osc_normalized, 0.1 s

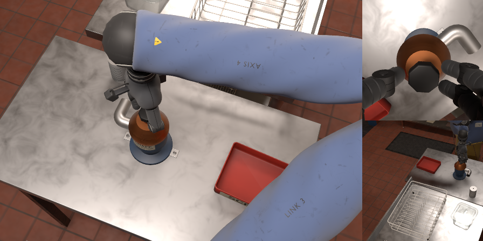R 527 -363 1065, -1 0 -100, 99 10 -1, 47, tips 0 -35 176, 15 34 178, -15 34 178. Camera 87 -288 1918, 42 -16 -90, -31 -95 2

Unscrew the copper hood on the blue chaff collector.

[0.000, 0.000, 0.000, 0.000, 0.000, 0.000, 0.49, 0.000, 0.025, 0.000, 0.000, -0.019, 0.000, 0.000, -0.019, 0.000]
